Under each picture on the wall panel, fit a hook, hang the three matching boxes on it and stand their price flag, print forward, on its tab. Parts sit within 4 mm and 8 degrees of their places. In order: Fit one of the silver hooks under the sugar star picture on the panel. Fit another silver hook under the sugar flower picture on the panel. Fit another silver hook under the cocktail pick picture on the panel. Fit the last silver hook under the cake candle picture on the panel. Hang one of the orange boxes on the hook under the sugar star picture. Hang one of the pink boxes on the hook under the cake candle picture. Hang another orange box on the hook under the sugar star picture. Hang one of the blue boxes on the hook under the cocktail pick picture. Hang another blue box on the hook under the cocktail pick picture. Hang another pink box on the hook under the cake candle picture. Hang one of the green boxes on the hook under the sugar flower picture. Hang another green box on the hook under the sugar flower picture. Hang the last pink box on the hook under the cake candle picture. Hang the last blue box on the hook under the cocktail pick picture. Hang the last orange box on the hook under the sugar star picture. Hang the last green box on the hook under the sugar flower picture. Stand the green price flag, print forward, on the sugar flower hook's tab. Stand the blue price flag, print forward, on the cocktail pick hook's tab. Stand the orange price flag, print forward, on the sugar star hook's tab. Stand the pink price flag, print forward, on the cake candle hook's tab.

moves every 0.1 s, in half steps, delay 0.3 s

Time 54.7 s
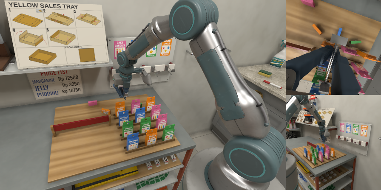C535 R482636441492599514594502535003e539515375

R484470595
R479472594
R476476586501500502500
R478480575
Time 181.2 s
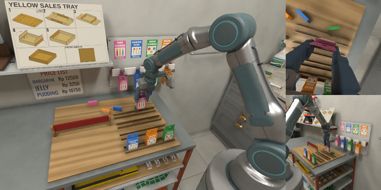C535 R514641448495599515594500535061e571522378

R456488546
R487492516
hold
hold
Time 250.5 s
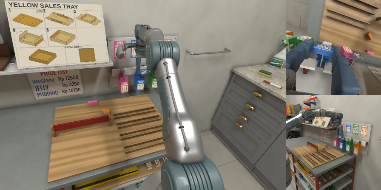C535 R503617482500600501406500466056e522549388

R499492496
R497468492500498500500
R501440483497492499504
R519436453496470498500
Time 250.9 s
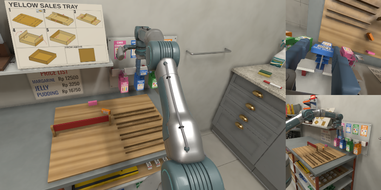C535 R503619482500600501406500466065e522549388

R540450423492448496500
R543462406490434492500
R534480410489428491500
R509508420491426489500
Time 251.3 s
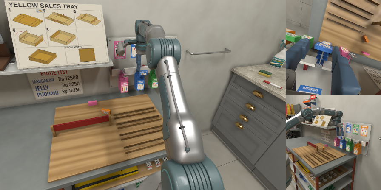C535 R504610478500600500410500456069e522543384

R486532430492426488500
R469552439493424486500
R457564447494424484500
R449568452497426485500
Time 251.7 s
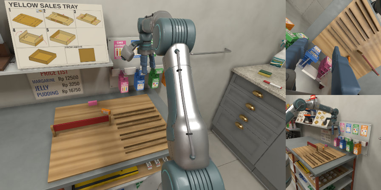C535 R511605462506600495438500421069e525527370

R444568456500426486500
R441568462503426486500
R437570470504426488500
R429572477505426489500
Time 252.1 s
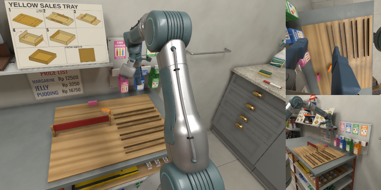C535 R502619449520598499498500400069e518523364

R423572486508426490500
R420572491509428492500
R420572496509430492500
R422566499510434493500
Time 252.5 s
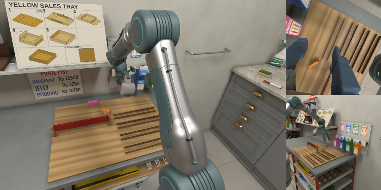C535 R491633443526596513546500411069e509523360

R430560499509440496500
R447542500507456500500
R467526498506472501500
R487510499
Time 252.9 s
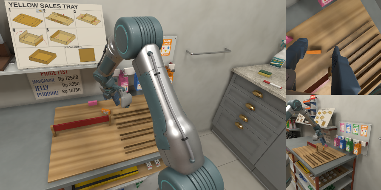C535 R471651442519592533588499453069e499528361

hold
R503496501500500500500
hold
R502498499
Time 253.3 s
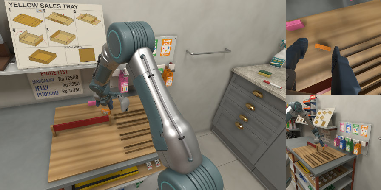C535 R463658442511591541597499476069e495531361

hold
hold
hold
R503496501
R504496502
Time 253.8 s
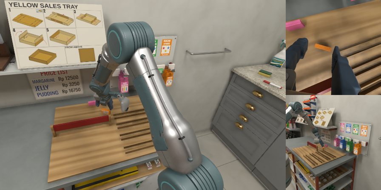C535 R463658442511591541597499476069e495531361

hold
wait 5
R500522500501500502500
R499544503
R496546505501500502500
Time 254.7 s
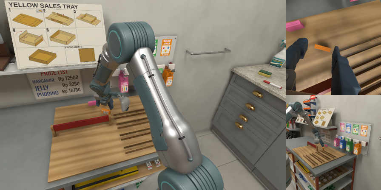C535 R463658442511591541597499476069e495531362

R495534503
R497520499
R498508501500500500484
hold
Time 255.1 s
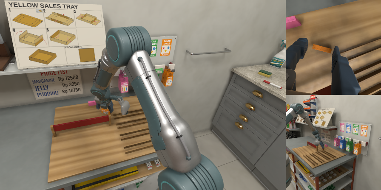C535 R462666443510591541597500476069e493535365

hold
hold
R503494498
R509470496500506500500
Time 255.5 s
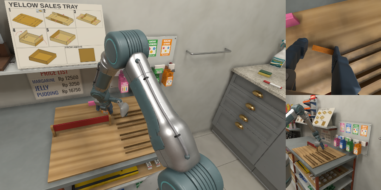C535 R462669444510591541597500475066e492537366

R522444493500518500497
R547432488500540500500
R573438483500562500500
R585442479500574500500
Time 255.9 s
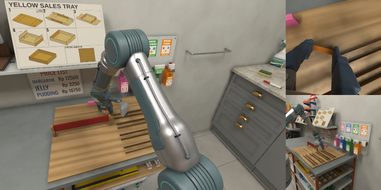C535 R462667444511591541597500474056e492536365

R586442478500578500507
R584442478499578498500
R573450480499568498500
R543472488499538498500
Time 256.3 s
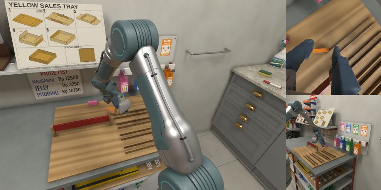C535 R476653440526591534578501438054e498529361

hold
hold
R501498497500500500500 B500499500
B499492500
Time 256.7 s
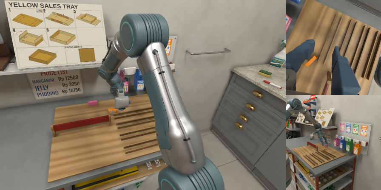C535 R490644437538591519543501410053e503525360

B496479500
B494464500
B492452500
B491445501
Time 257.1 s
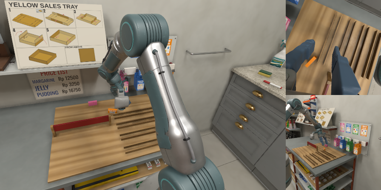C535 R490644437538591518542501409053e505525361

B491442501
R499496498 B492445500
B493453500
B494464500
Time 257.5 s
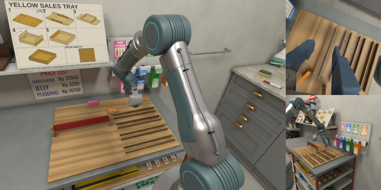C535 R509644444538591518542500409053e523525368

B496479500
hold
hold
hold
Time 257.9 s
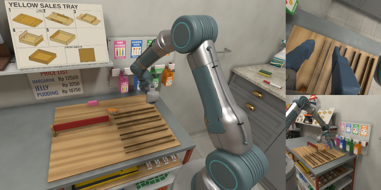C535 R529644452538591518543500410053e542525375

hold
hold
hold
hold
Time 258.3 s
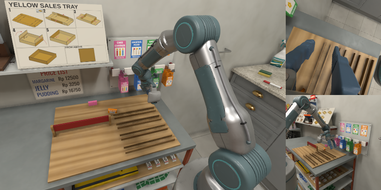C535 R529644452538591518543500410053e543525376

R469506497499484503516
R436516495496464505500
R411522492496452505500
R399524493494446506500
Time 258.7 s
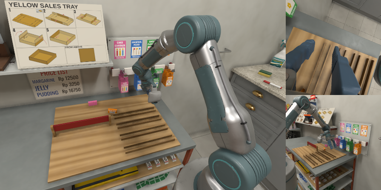C535 R529644452537591519544501410053e543525376

R395526491493442507500
R395526491493442507500
R393526492493442507500
R395526491492442506500
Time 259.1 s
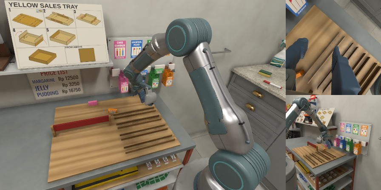C535 R512648451527593526569500428069e537527374

R400526490492444506500
R410522491493450504500
R435514493495464503500
R462508494497478502500
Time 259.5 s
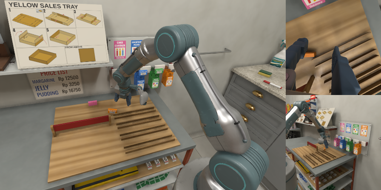C535 R486656449510595528595499469069e529533375

R484502498
hold
hold
hold
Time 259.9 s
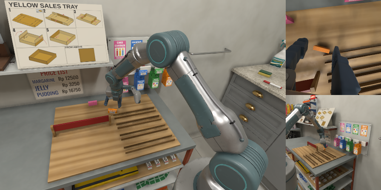C535 R474659448502596526600499493069e524538375

hold
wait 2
R502496499500498500500
hold
hold
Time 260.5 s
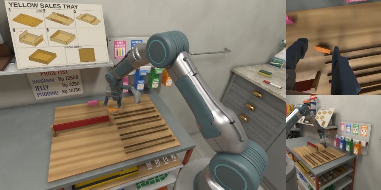C535 R473659448502596526600500493069e524538376

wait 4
R500522500
R499544503498502501500
R496546505
R495534503
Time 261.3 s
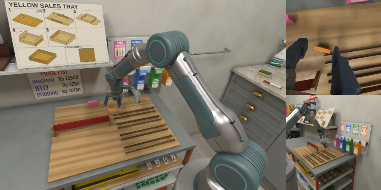C535 R473659448502596526600500493069e524538376

R497520499
R499508498500500500484
hold
hold
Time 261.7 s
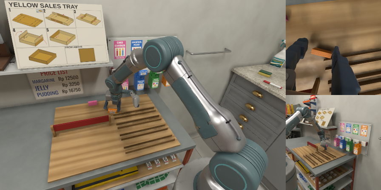C535 R472668449502597525600500492069e521544379

hold
R504494499
R510468501501506502500
R518440502501516502496
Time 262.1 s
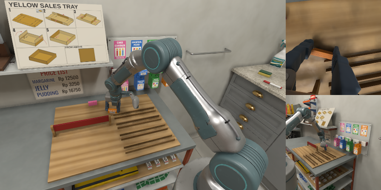C535 R472670449502597525600500492056e520545379

R541422507500540500500
R562422509499564498500
R571422513499576498500
R573424511500578500500
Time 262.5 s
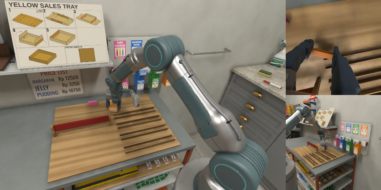C535 R474664449503597526599501487056e523541378

R573428511500578500500
R569434514499576498500
R566438519499576498500
R564444520499578498500
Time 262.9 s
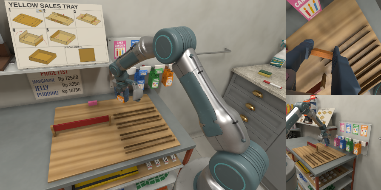C535 R485649452514597522583500445056e530534376

R561450519499576498500
R557454520500576500500
R556458523500576500500
R554460524499576498500
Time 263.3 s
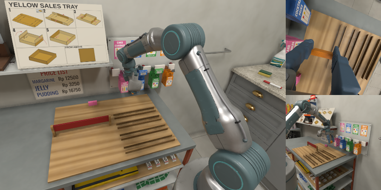C535 R502634456524597508532500405056e536532379

R553464525499576498500
R548464525500576500500
R548466525500576500500
R549466527500576500500
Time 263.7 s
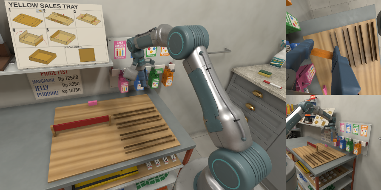C535 R513625460525596493475499403056e541535385

R549466527500576500500
R547464526500576500500
R544468526499576498500
R542472527499576498500
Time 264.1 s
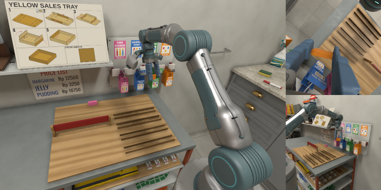C535 R524618467517596480426499433056e548539392

R539476527500576500500
R538478528500576500500
R535480527500576500500
R533484528500576500500
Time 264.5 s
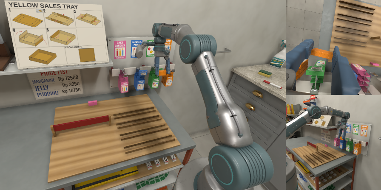C535 R533612472506596473403500478056e556544399

R532486527502576499500
R532488527502576499500
R531490528500576500500
R531492528500576500500
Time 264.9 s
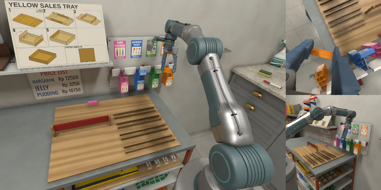C535 R542608480488596474409500541056e565546402

R529494529500576500500
R531494528502576499500
R531496528502576499500
R531496528502576499500
